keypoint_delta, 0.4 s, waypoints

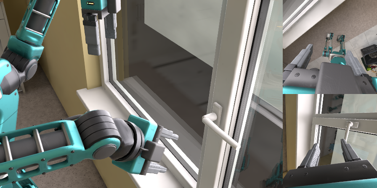R 46 444 467, 55 66 51, 36 -74 57, 60. L -96 300 705, 0 100 0, -29 0 -96, 94. Camera 1551, 0 54 84, 100 0 0

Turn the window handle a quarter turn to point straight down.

R571572534566425544538399487 L500500500
